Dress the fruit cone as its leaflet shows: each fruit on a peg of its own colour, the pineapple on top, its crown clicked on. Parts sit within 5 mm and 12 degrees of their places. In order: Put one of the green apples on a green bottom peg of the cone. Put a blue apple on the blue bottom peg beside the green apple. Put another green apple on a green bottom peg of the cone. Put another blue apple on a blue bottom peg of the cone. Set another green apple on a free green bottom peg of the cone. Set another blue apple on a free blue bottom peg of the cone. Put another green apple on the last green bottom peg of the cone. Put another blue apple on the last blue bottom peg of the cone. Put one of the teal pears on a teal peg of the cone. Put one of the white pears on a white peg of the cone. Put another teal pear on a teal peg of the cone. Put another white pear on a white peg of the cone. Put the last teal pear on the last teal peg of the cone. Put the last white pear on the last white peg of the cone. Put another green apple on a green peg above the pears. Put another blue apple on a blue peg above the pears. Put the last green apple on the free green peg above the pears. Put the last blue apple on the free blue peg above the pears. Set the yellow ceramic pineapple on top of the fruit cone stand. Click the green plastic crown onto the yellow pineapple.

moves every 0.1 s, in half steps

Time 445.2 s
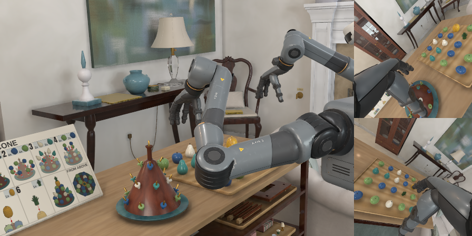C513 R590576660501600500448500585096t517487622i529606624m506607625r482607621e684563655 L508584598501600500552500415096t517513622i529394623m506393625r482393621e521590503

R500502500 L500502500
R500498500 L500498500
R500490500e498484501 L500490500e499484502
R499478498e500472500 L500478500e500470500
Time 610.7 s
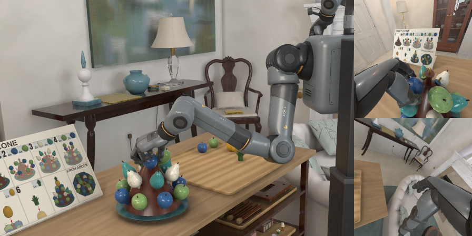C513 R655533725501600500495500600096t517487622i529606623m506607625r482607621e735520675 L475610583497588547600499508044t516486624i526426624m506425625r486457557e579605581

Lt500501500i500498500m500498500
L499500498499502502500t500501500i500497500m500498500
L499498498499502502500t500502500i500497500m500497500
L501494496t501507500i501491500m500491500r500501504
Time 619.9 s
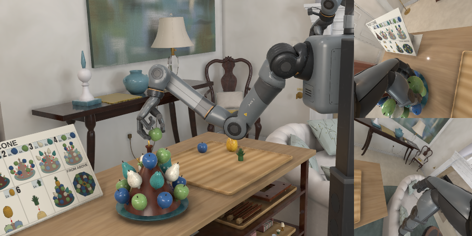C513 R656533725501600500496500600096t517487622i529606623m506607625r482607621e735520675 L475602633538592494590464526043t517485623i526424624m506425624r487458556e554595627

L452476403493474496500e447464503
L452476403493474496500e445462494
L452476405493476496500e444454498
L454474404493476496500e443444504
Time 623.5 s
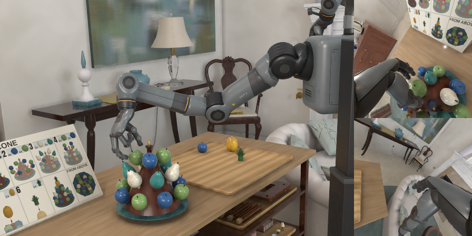C513 R655533724501600500496500600096t517487622i529606623m506607625r482607621e735520675 L458603595544590508566462565061t517492624i527414625m506415625r487460564e535578629

L497432528502514508500m500499500
L510464562502520508500r500500502
L520506592503520505500
L521526606503520505500
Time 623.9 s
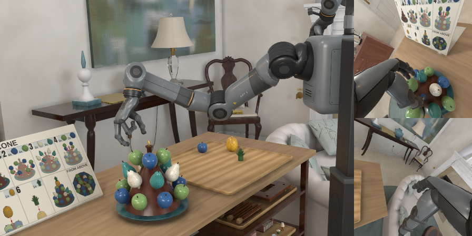C513 R656533724501600500496500600096t517487622i529606623m506607625r482607621e735520675 L461598610539592504576465554062t517493624i527414625m506414625r487460566e538578636

L519528607504520507500
L521528606504520507500
L523528604504520507500
L523528604504520507500
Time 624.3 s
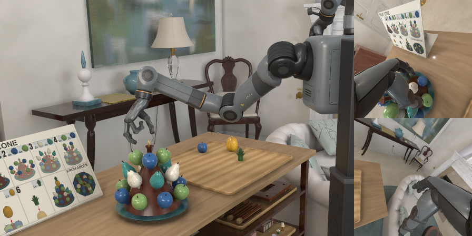C513 R655533724501600500496500600096t517487622i529606623m506607625r482607621e735520675 L466604633534594500586468541062t517493624i527414625m506414625r487460566e551583646

L523528606504520507500
L525528603504520507500
L527528603504520507500
L531528602502522508500
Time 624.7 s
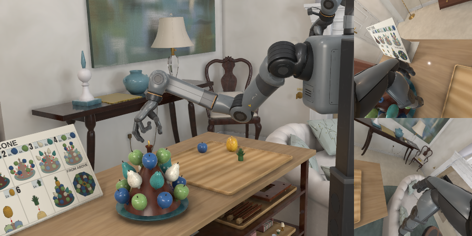C513 R655533725501600500496500600096t517487622i529606623m506607625r482607621e735520675 L472610656529596498593473526062t517493624i527414625m506414625r487460566e562585652

L534528601502522508500
L536528600504520507500
L540528599504520507500
L544528596504520507500
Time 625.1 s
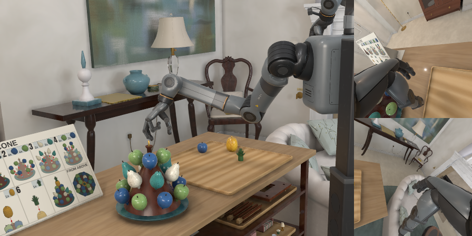C513 R655533725501600500496500600096t517487622i529606623m506607625r482607621e735520675 L481615677523597495597478510062t517493624i527414625m506414625r487460566e573587655

L546528596504520507500
L548528595504520507500
L551528592504522507500e542496512
L553528592504520507500
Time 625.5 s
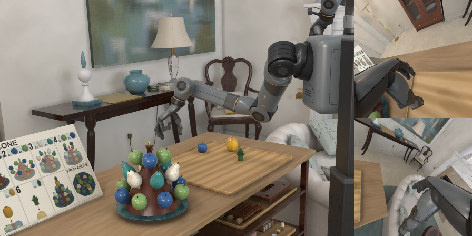C513 R655533725501600500495500600096t517487622i529606623m506607625r482607621e735520675 L492621698517598495598483493062t517493624i527414625m506414625r487460566e583587657

L557528591504520507500
L559528590504520507500e522512488
L560528588504522507500e506522476
L561530585504522507500e497522474
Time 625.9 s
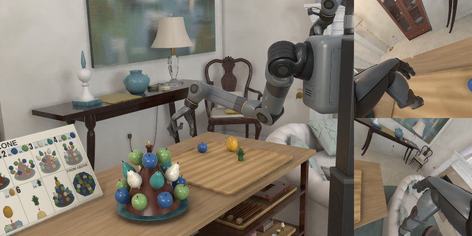C513 R655533725501600500496500600096t517487622i529606623m506607625r482607621e735520675 L506627717510599495597489477062t517493624i527414625m506414625r487460566e588590654

L561530585504520507500e503510489
L562530587504520507500e501502498
L564528589505520505500e497498503
L561530583503520505500
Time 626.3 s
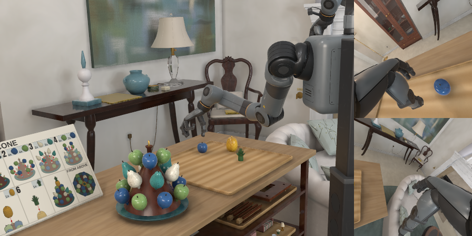C513 R655533725501600500496500600096t517487622i529606623m506607625r482607621e735520675 L520633736505600497593494463062t517493624i527414625m506414625r487460566e588591653

L555532577504520507500
L536538553504516507500
L517540525503512503500
L504528507502508501500
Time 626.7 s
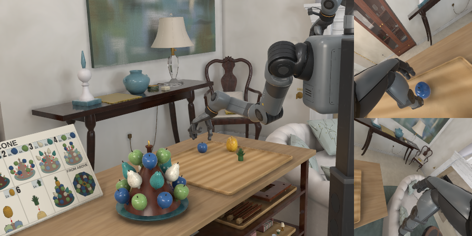C513 R656533725501600500496500600096t517487622i529606623m506607625r482607621e735520675 L527640745501600498588498452062t517493624i527414625m506414625r487460566e587589655

L501514502
hold
hold
L500502500
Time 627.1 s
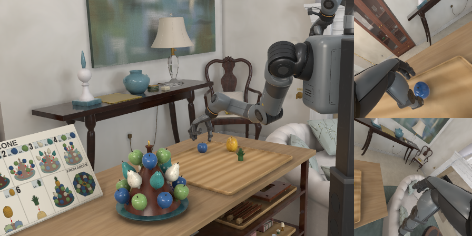C513 R655533725501600500495500600096t517487622i529606623m506607625r482607621e735520675 L527641746501600499588499452062t517493624i527414625m506414625r487460566e587589654

hold
L500508500t500497500i500503500m500503500
L498528501t500495500i499505500m500505500
L498548501502498499500t500495500i499505500m500505500
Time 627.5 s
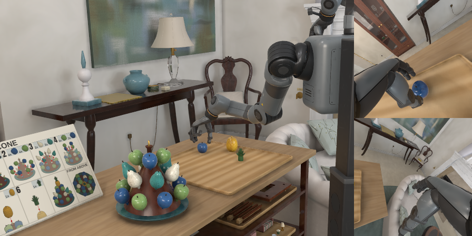C513 R655533724501600500495500600096t517487622i529606623m506607625r482607621e735520675 L527645746501600499588499452055t517490624i527418625m506417625r487460566e587589654

L498552501t500495500i500505500m500505500
L498542501500500500500t500496500i500505500m500505500
L498522501t500496500i500505500m500505500
Lt500501500i500505500m500505500
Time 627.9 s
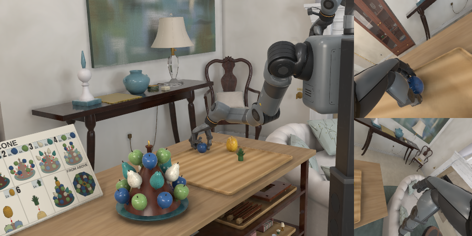C513 R655533725501600500495500600096t517487622i529606623m506607625r482607621e735520675 L527652746501600499588499452046t517486624i526423625m506423625r487460566e584589654

L500502500i500500501m500505500
Lt500499500i500501500m500501500
Lt501492499i500503499m500501499
Lt501485499i500506499m500504499r500500497
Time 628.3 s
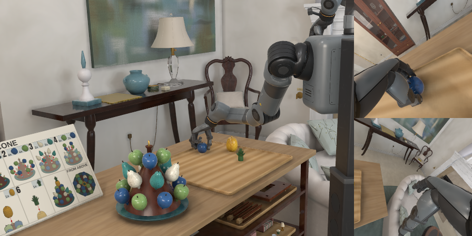C513 R655533725501600500495500600096t517487622i529606623m506607625r482607621e735520675 L527652746501600499588499452045t517487623i526424625m506425625r487460566e584589654

Lt501483498i499507499m500507498
Lr500500497
L499498498t501484498i499510499m500509498r500500497
L495478489r500500497
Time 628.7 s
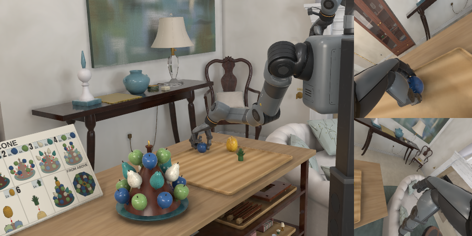C513 R655533725501600500496500600096t517487622i529606623m506607625r482607621e735520675 L527652745501600499588499452043t517484624i526424625m506425624r487460563e585589654

L490456476498498501500r500500497
L480452447494494502500
L470460417490492501500t501483497r500499497e513530462
L465466404490492501500e492538446
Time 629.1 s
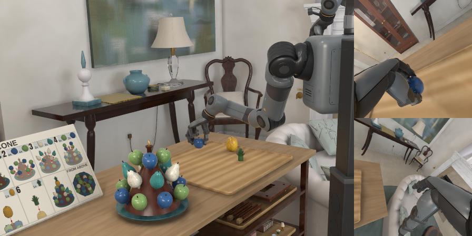C513 R656533725501600500496500600096t517487622i529606623m506607625r482607621e735520675 L521641732500600494590497456042t516485624i526425625m506426624r487459559e588594648

L462468402490492501500e471538437
L463470404488490501500r500499499e458534434
L463468404488490501500e449526433
L463468404488492501500e445520432
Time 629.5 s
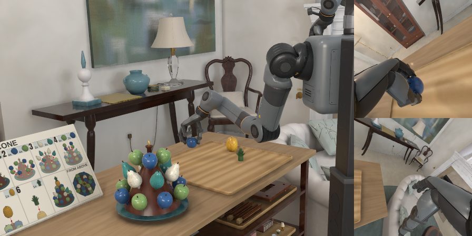C513 R655533725501600500495500600096t517487622i529606623m506607625r482607621e735520675 L513635713500599488593496463042t516485624i526425625m506426625r487458557e580602633

L465468406490492501500e460514442
L463468404490492501500e476510457
L460466403488492501500e484508463
L463468404488490501500e483506465
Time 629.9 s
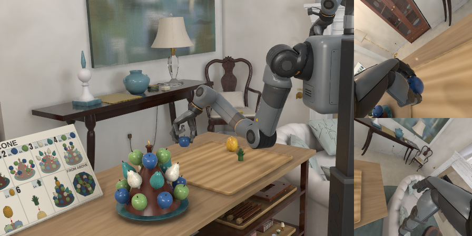C513 R655533725501600500495500600096t517487622i529606623m506607625r482607621e735520675 L503626689499598479595494469042t516485624i526425625m506426625r487458557e574605622

L463468404488490501500
L461468405490490501500
L461468405490492501500
L463468404488492501500
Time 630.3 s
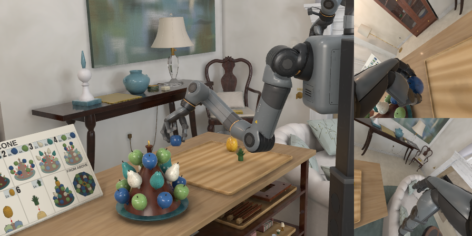C513 R655533725501600500495500600096t517487622i529606623m506607625r482607621e735520675 L494618668500596472597493476042t516485624i526425625m506426625r487458557e570606614

L463466404488490501500
L463466404490490501500
L463468404490492501500
L463468404488492501500
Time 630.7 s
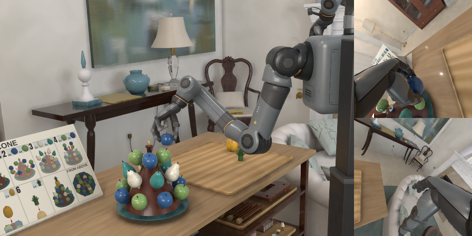C513 R655533725501600500495500600096t517487622i529606623m506607625r482607621e735520675 L485611647502594465598492484042t516485624i526425625m506426625r487458557e566605607

L463468404488490503500
L463468404490490503500e469488461
L461468405490492501500e467484461
L463468404488492501500e470484464
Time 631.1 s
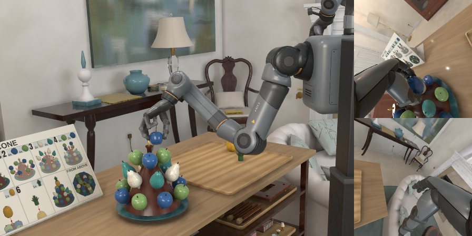C513 R655533725501600500495500600096t517487622i529606623m506607625r482607621e735520675 L477603625503590457599492491042t516485624i526425625m506426625r487458557e560603599

L466472410490492501500e475484467
L476492432492492502500e486490471
L486510456494494502500
L496514476
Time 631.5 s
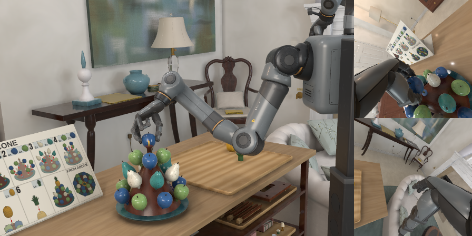C513 R655533724501600500495500600096t517487622i529606623m506607625r482607621e735520675 L472601612505588453600492496042t516485624i526425625m506426625r487458557e557601592

L500508492
L499504498498500501500
L500502500
hold
Lt502483497r500499499
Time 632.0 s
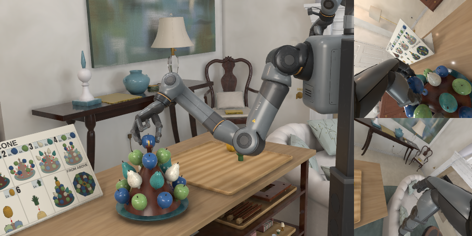C513 R655533725501600500496500600096t517487622i529606623m506607625r482607621e735520675 L472602611505588452600493497042t516485624i526425625m506426625r487458557e558601591

L500504500
L502514493
L505526486
L504530484
